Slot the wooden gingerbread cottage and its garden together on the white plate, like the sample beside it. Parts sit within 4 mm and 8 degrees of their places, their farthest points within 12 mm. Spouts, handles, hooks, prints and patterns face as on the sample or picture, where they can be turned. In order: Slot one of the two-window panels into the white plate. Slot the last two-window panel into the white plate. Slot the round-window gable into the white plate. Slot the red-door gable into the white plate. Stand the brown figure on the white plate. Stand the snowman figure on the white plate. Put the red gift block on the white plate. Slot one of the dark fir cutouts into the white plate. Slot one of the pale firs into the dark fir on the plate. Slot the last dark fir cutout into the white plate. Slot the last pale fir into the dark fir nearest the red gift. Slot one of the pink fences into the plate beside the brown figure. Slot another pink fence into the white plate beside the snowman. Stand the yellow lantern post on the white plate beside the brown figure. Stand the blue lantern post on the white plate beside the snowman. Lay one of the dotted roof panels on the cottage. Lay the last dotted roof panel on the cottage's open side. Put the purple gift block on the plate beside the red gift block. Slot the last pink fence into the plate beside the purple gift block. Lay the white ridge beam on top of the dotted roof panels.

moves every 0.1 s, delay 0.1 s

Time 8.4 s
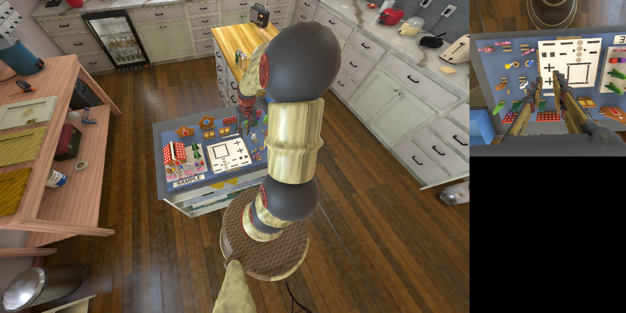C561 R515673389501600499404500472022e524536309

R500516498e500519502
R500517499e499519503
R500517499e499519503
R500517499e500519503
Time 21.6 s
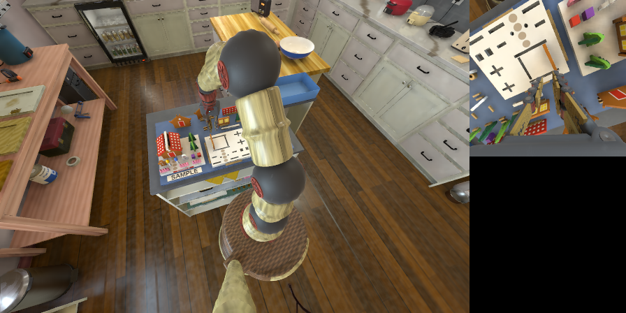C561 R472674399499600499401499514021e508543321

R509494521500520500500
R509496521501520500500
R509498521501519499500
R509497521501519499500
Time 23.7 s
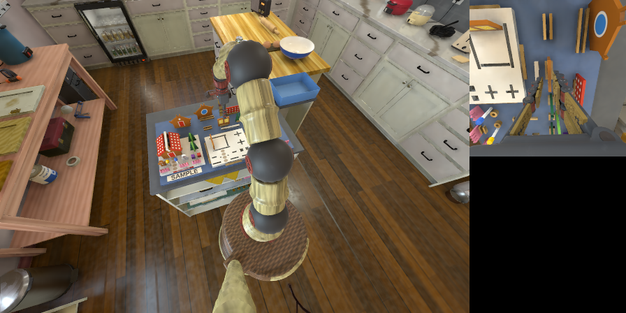C561 R485682431500600500470500595021e510556344

R498508502
R498514501
R499518499
R500518498
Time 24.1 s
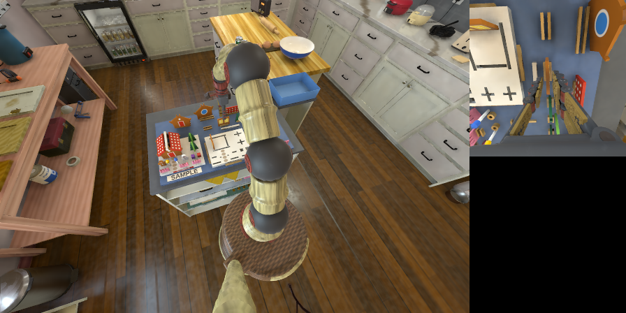C561 R485686432500600500470500596021e509559347

R500515498500500500479
R500510498
R500506499
R500501499501500500500
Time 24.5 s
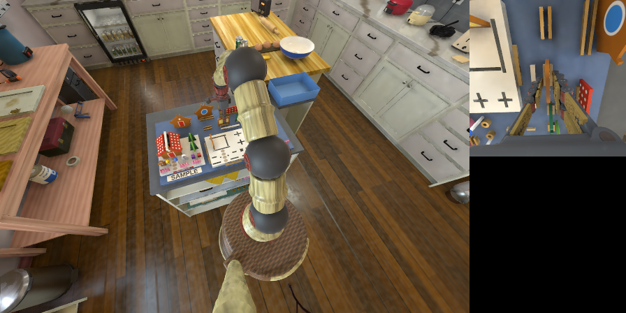C561 R485693432500600499470500596021e509562349

hold
hold
hold
hold
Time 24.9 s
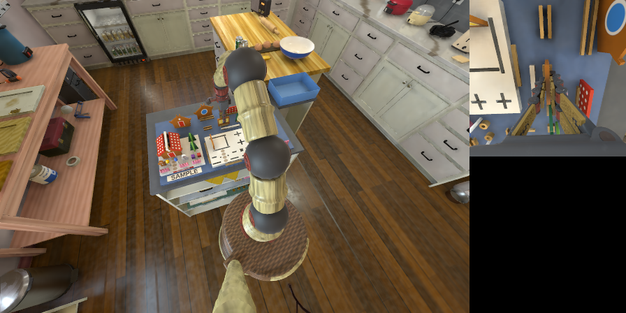C561 R485694432500600500470500596007e508562349

hold
hold
hold
R499498498
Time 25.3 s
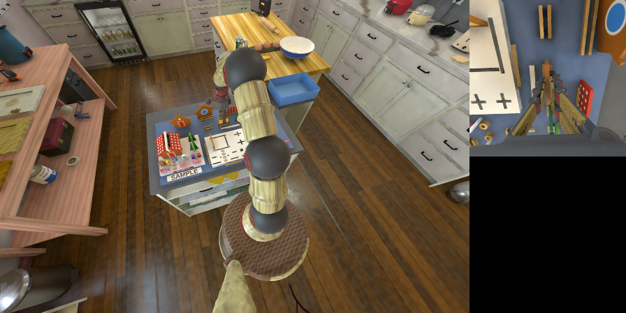C561 R485694432500600500470500596007e508562349

hold
hold
R500498498
hold
R500496498
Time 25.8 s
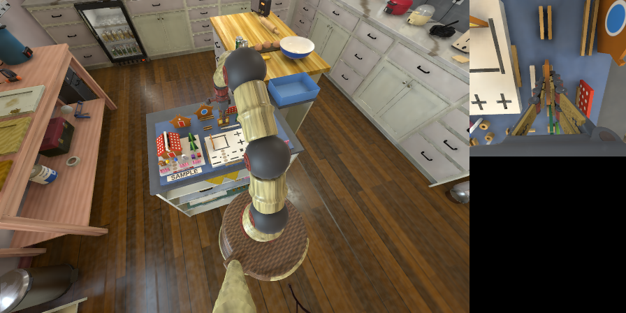C561 R485694431500600500470500596006e508562349

R500488498
R500480498500498500500
R501475495500492500500
R501476491500485499500
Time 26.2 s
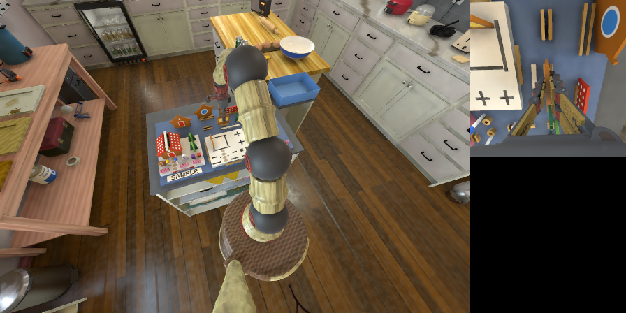C561 R485689431500600500468500595006e509560347

R501479488500482499500
R502484485500481499500
R503487483500481499500
R503489482500481499500
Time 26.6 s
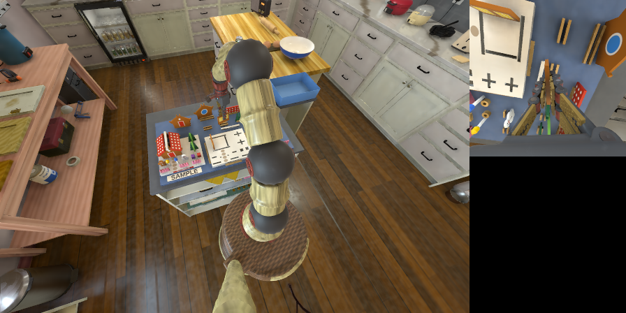C561 R485682426501600501445500583006e510555342

R502491481500481500500
R502492481500481500500
R503493481501481500500
R503494481501481499500
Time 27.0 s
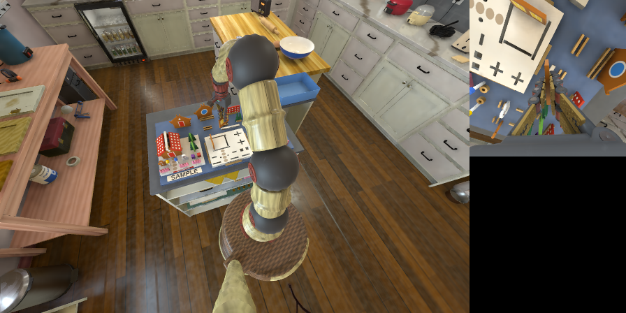C561 R486678419501600502424500565006e511550335

R503495480500481499500
R503496480500481500500
R503497481500481500500
R503498481500482500500
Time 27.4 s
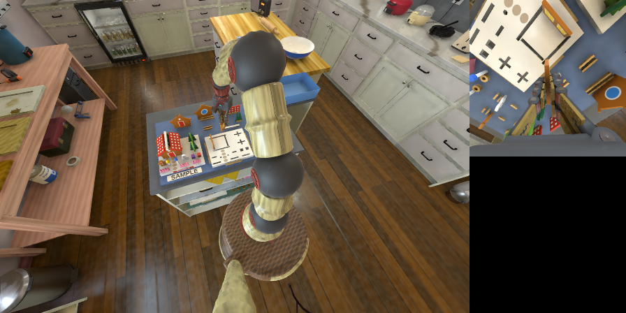C561 R487677411500600503409499541006e512546329

R502499480500482500500
R502500481501481500500e501493492
R503501482501481500500
R503502482500481500500
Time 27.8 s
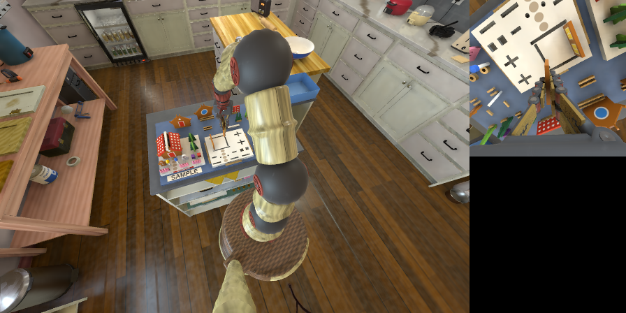C561 R488678404500600504401499514006e514544323

R503505482500481500500
R502506484501481500500
R502509486501482500500
R502512489500483500500
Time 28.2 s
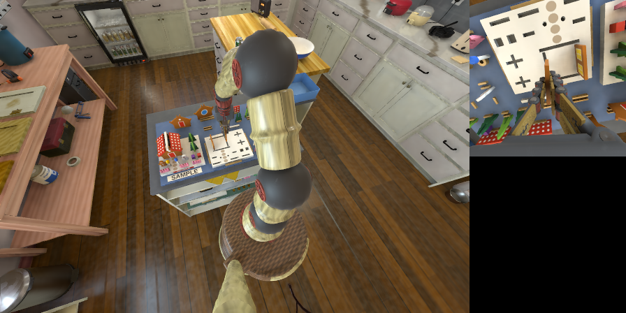C561 R489681397499600504401499487006e514542320

R501514493500487500500
R501514497500493500500
R501508499
hold
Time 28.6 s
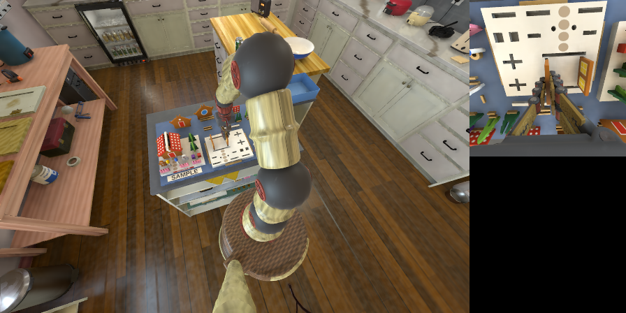C561 R489687395498600504404499471006e514543321

R500498499501500501500
hold
R501498499
hold
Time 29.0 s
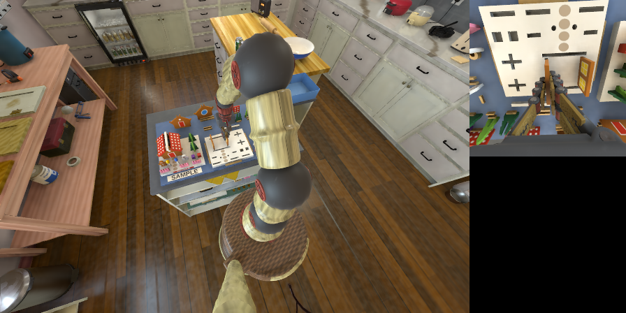C561 R489688395497600505404499471006e514544322

R500501500
R500503499
R500504499
R501504498
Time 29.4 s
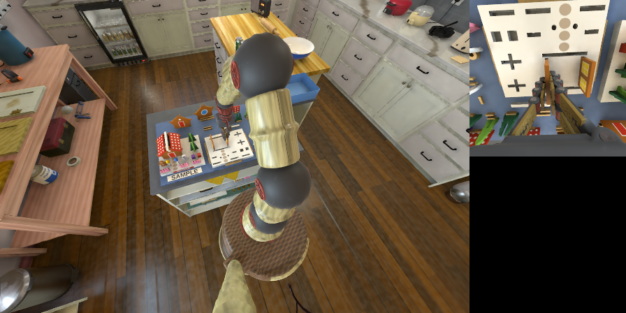C561 R489689395497600505404499471006e514544322

R501502497
R501500496
R500501498498500499500
R500503499496500499500
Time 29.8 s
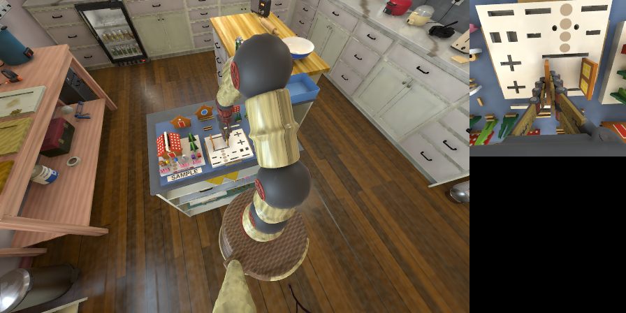C561 R489690395497600505404499471006e514544322

R500506500496500499500
R500508500497500499500
R500507500
R500506499
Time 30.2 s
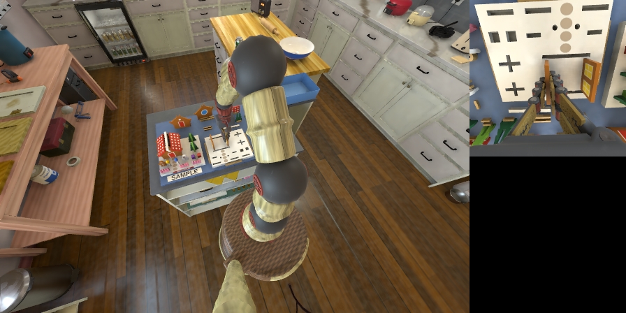C561 R489693395499600499404499471006e512547326

hold
hold
R500501499500500501514
R500499499
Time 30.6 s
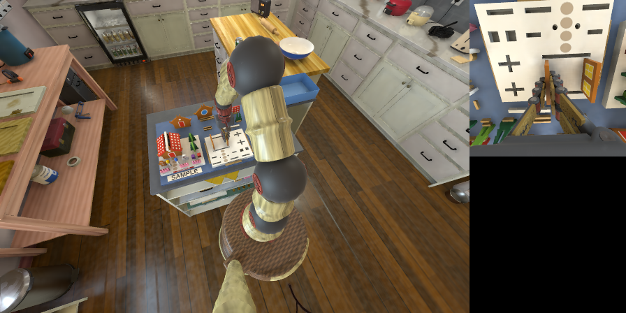C560 R489693396500600499404499471006e512547328

R500498499
hold
R501498498
hold
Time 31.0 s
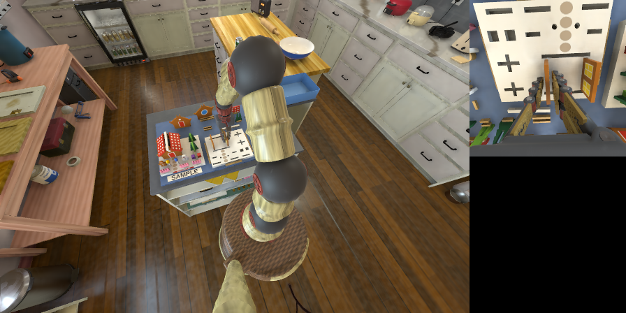C561 R489693395499600499404499471021e512547327

hold
hold
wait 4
R501499500
hold
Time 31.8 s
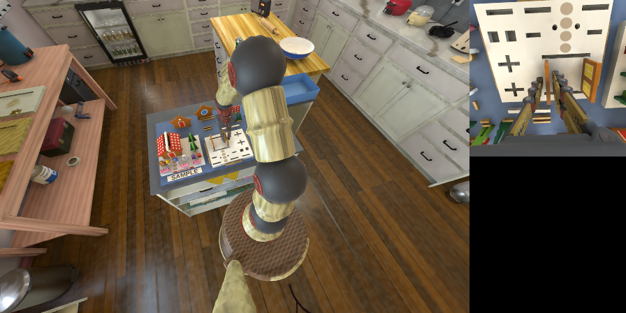C561 R489693395499600499404499471021e512547327

hold
hold
R500488498
R500476499
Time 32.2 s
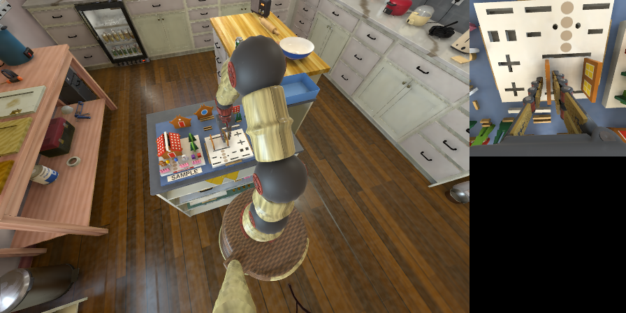C561 R489693395499600499404499471021e512547327

R499465501500504500500
R497460504500509500500
R491463512500514499500
R486470519500518499500
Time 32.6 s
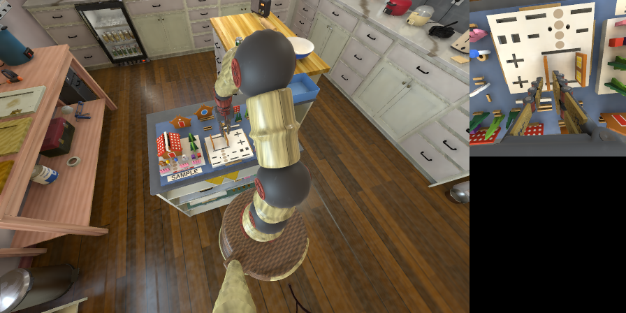C561 R488679397499600500402499479021e514542321

R483478524500519500500
R481481526500519500500
R480484527500520500500
R480485528500520500500
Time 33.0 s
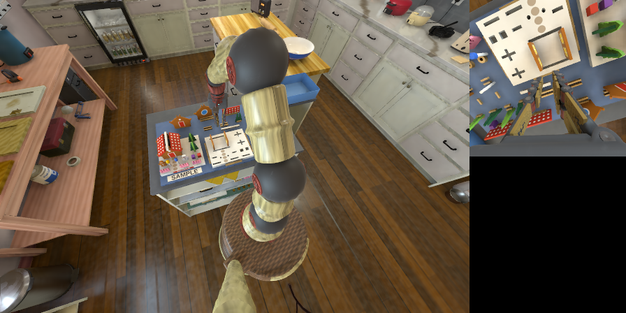C561 R481670407500600500400500507021e512543324

R480488528500519500500
R479489529501519500500
R478492529501519501500
R478493530501519501500
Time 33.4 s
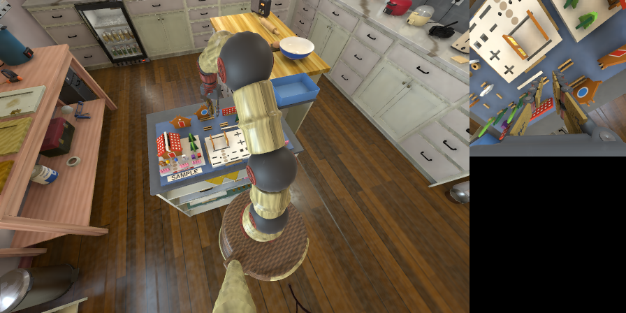C561 R472666420500600500406500535021e507547332

R479495529500519500500
R479495529500519500500
R479497528501520500500
R480498528501520501500
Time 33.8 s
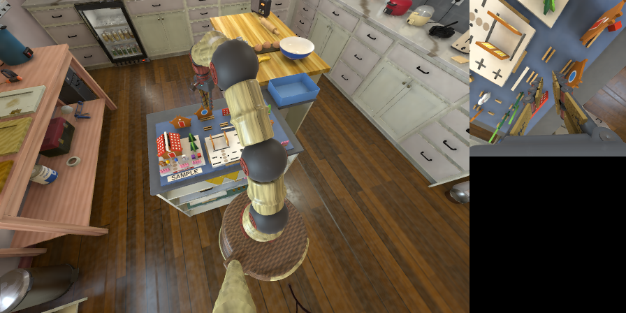C561 R463664433500600499420501560021e502555341

R481501526501519501500
R482503525501519500500
R483507522501519500500
R486510519501518500500
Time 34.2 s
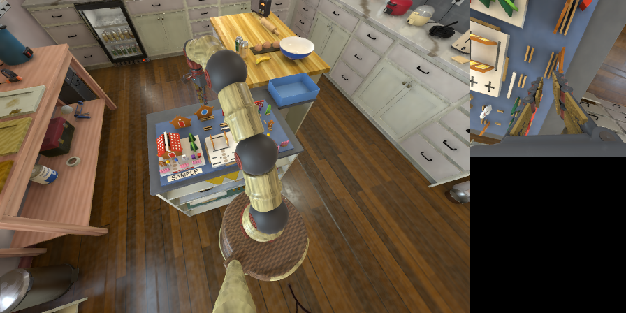C561 R455665445501600500440500580021e497564350

R492513511500514501500
R497513504501508501500
R500508500
R501501498501501500500
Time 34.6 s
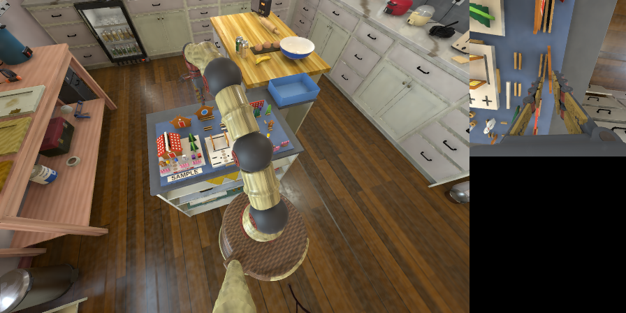C561 R452671449500600500455500589021e494571356

hold
hold
R499501500
R499503502
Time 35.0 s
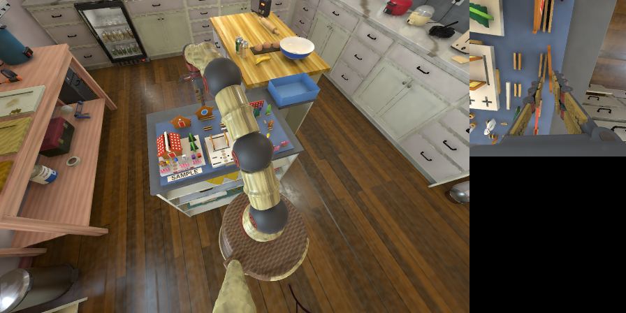C561 R452671449500600500455500590021e494572356

R499504503
R500506503
R500514501
R500522499
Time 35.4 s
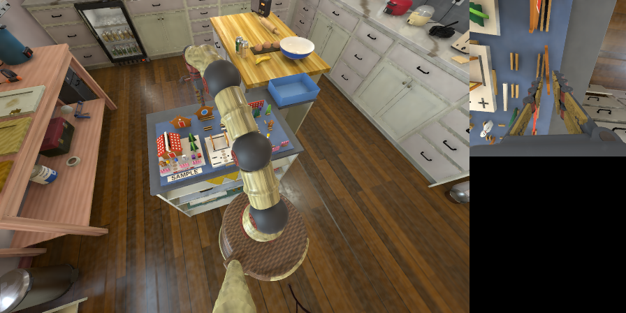C561 R452675451500600500455500590021e493574357

R500525498
R500521498500500500479
R501514498
R501508498
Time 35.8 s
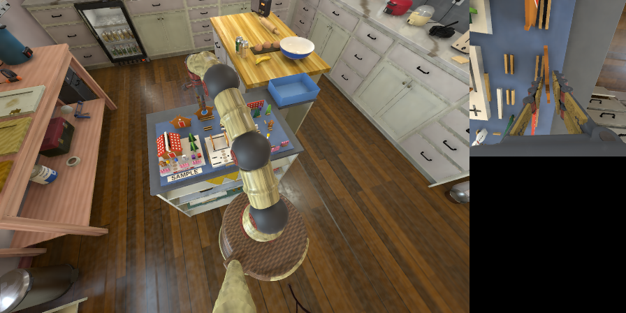C561 R452685450500600500455500590021e492578359

hold
R500499499
hold
hold
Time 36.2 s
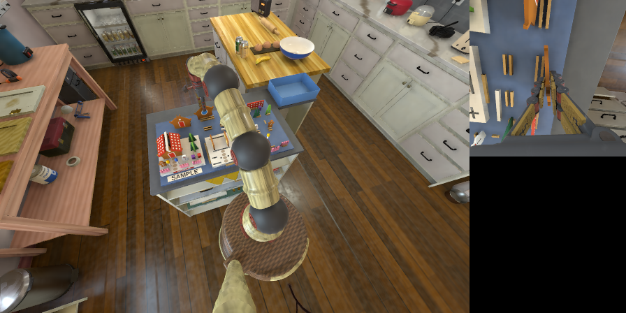C561 R452686450500600500455500590008e492579360

hold
hold
R500490499
R501481497
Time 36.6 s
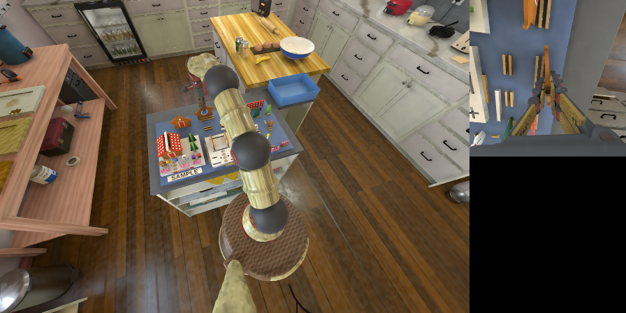C561 R452686450500600500455500589007e492579360

R505475489501501500500
R511476478500503500500
R517479467500504499500
R521484459500504499500
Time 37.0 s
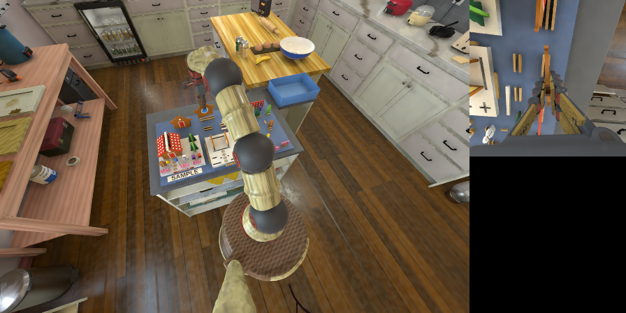C561 R455677445500600501458499591007e494571355

R523489455500504499500
R523492454500504498500
R523494454499504498500
R523497454499503498500
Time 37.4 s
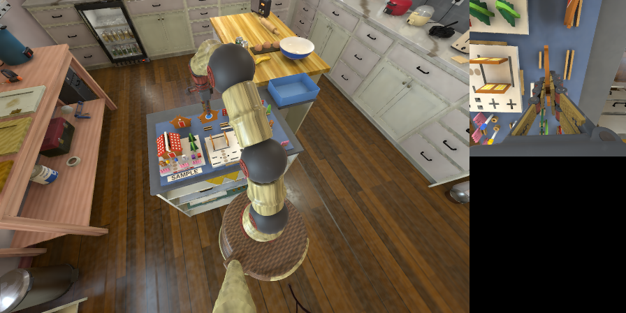C561 R463674427502600502463499593007e500556341

R523499455499504499500
R522501457500504499500
R519504464500504499500
R514508473500503499500
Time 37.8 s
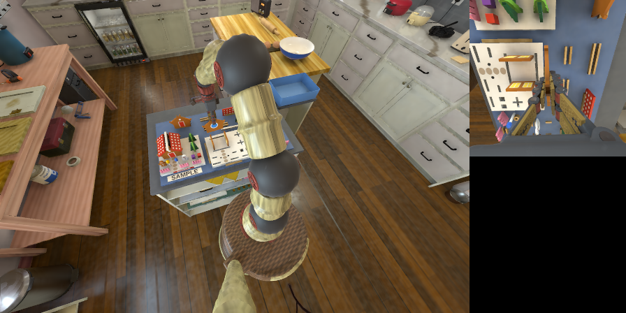C561 R472674409503600502468499595007e506547328

R508511485499502499500
R503512494
R501507499
R501502500
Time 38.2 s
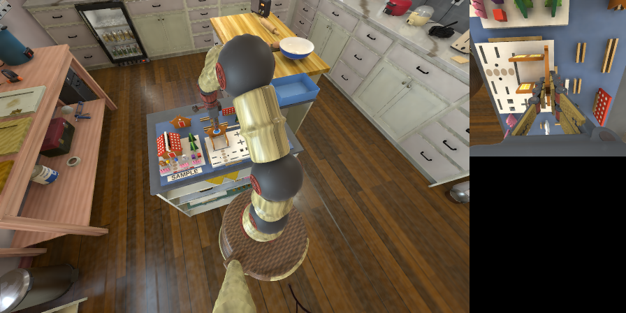C561 R475679403504600501471500596007e507546326

hold
hold
hold
hold
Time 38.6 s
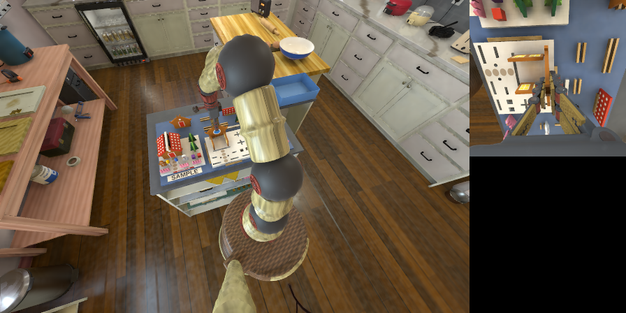C561 R475679403504600502471500596007e507546326

R501501498
R501503497
R501504497
R500503498
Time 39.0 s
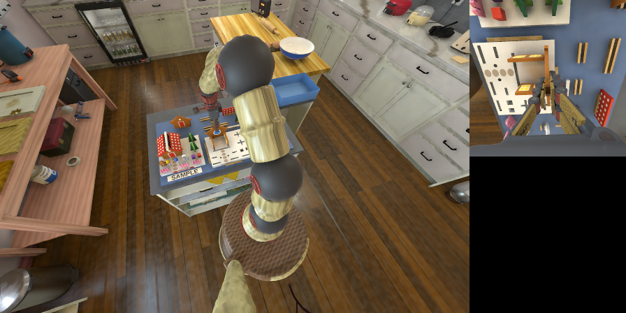C561 R475681403504600502471500596007e507546326

R499502498
hold
R500501499500500501500
R501503500499500502500
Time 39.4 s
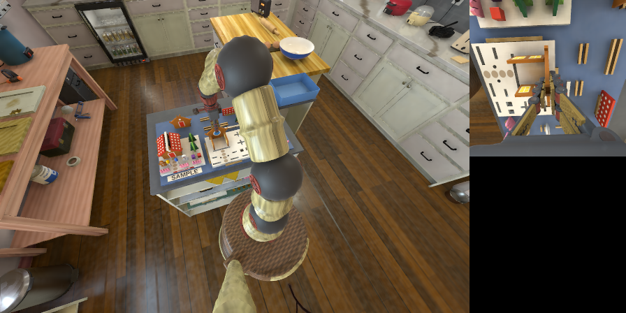C561 R475682403504600502471500596007e506547326

R502505500499500503500
R503507500499500503500
R502507499
R501506499
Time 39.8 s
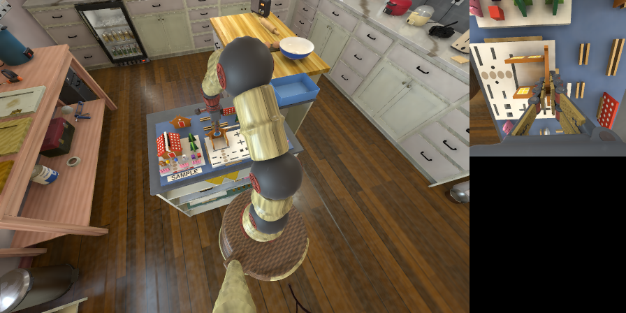C561 R475684403500600500471500596007e507548328

hold
hold
R500502499500500500513
R500499498
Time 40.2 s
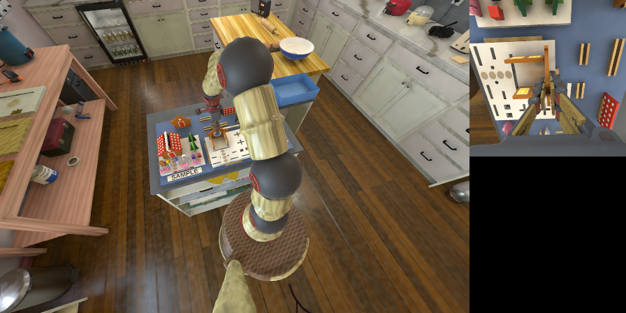C560 R475684404500600500471500596006e507548329

hold
hold
hold
R501497499
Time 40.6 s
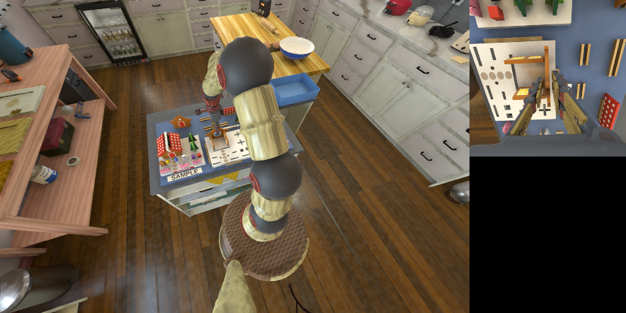C561 R476685403500600500471500596020e507548328

hold
hold
hold
R501487499
R500475499
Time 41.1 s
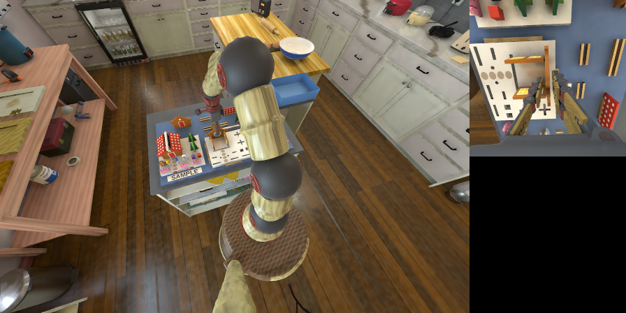C561 R476685403500600500471500596020e507548328

R499463499
R496461500500500500503
R483463507500501500500
R467471514500502500500
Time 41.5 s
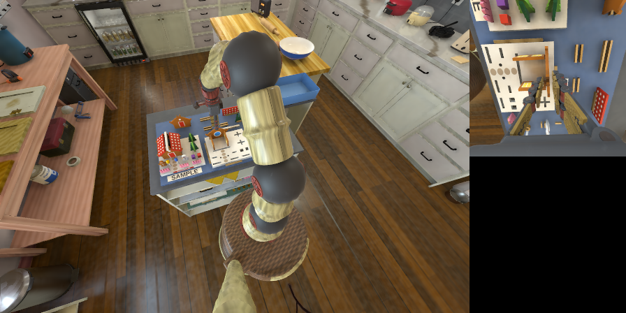C561 R475672403500600501471499596020e509543322

R455481519499503500500
R450488521499503500500
R449492521500502500500
R450494520501502500500
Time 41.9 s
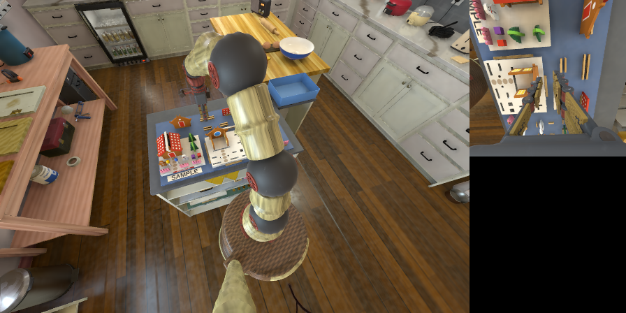C561 R458663411501600500474500597023e502546328

R450496520501502501500
R450499520500502501500
R449503521500502501500
R450507521501503501500
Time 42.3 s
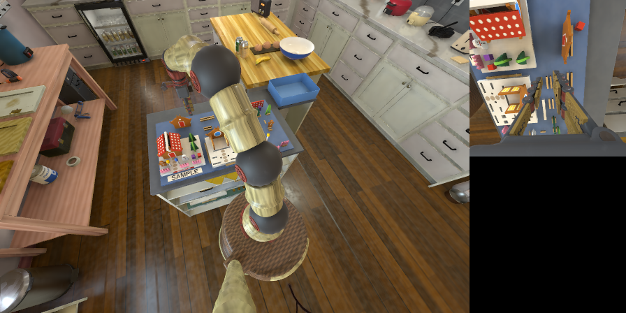C561 R437662420501600500477500597023e490556337

R457512518
R466515514501502501500
R481516508
R494515503
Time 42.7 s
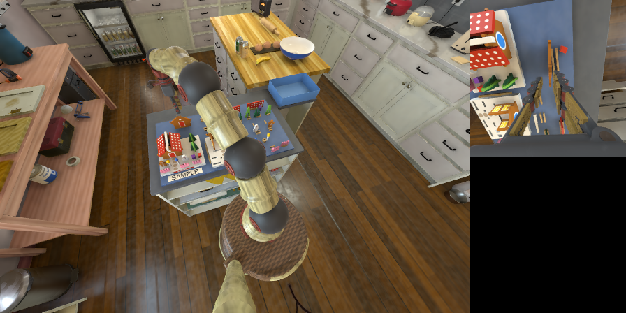C561 R419667428501600500480500598023e479569345

R501508501
R502502500
R502499500500501501500
hold
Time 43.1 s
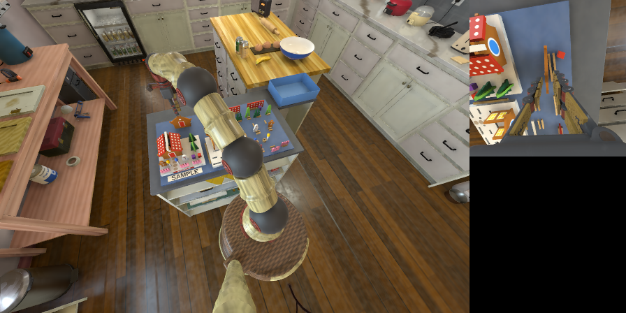C561 R416671429501600501481499598023e477572347

hold
hold
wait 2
R503498499
hold
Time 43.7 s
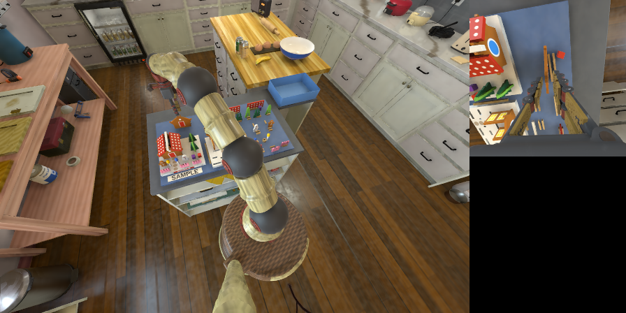C561 R416671429500600500482500598023e477572347

hold
hold
R502503498
R502509497
R502518497
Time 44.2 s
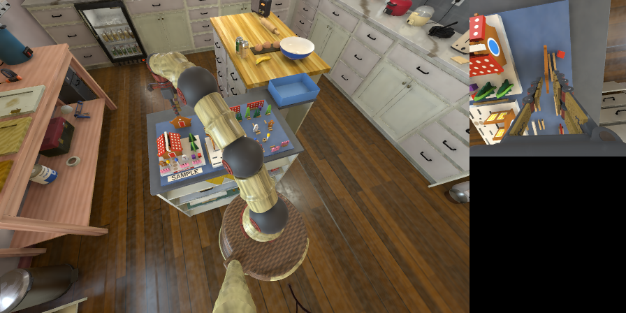C561 R417672429500600500482500598023e477572347

R501523499
R501525500
R501521500500500500477
R502514499
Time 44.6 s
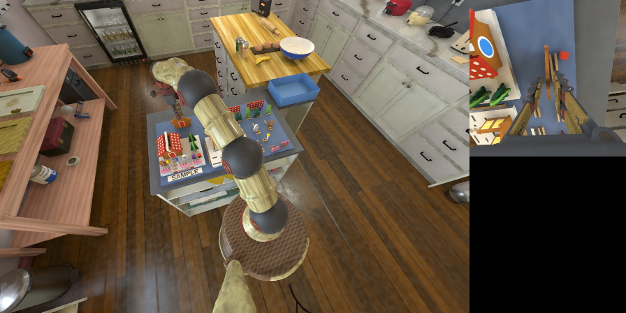C561 R417681428500600500481500598023e476575348

R502508499
hold
hold
R501498500
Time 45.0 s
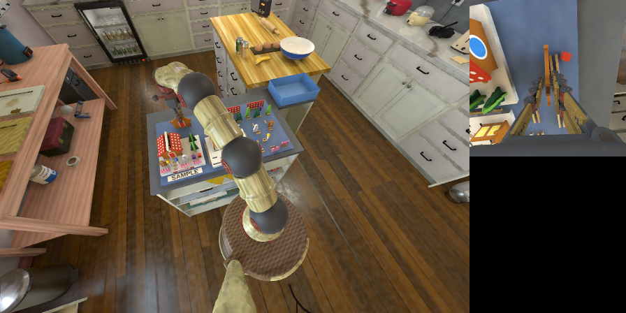C561 R417686428500600500481500598016e476577349

hold
hold
hold
R501489499
